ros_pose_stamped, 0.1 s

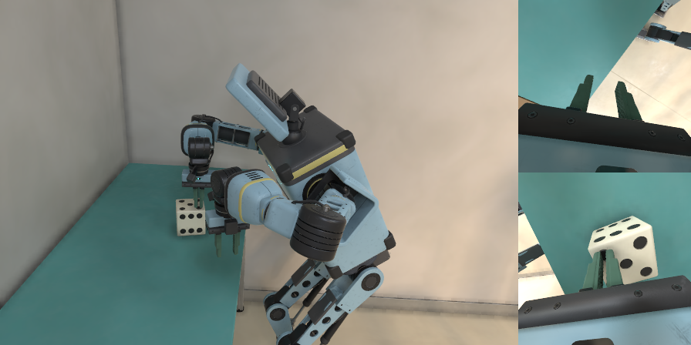R 415 -87 117, 2 -1 -100, 99 -15 2, 7. L 368 256 144, -1 0 -100, -99 -11 1, 36. Base. Camera 527 1205 786, -22 -89 -39, -97 22 5
right_pose: {position: {x: 0.4146, y: -0.0874, z: 0.1172}, orientation: {x: 0.759, y: 0.651, z: 0.004, w: 0.009}}
right_gripper: {position: 0.0069}
left_pose: {position: {x: 0.3682, y: 0.2557, z: 0.1443}, orientation: {x: 0.744, y: -0.668, z: -0.003, w: 0.002}}
left_gripper: {position: 0.0359}
base: {forward: 0.0000, left: 0.0000, turn_left: 0.000}

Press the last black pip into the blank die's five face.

right_pose: {position: {x: 0.4147, y: -0.0874, z: 0.1097}, orientation: {x: 0.760, y: 0.650, z: 0.004, w: 0.009}}
right_gripper: {position: 0.0084}
left_pose: {position: {x: 0.3681, y: 0.2554, z: 0.1442}, orientation: {x: 0.744, y: -0.668, z: -0.003, w: 0.002}}
base: {forward: -0.0001, left: 0.0001, turn_left: 0.000}
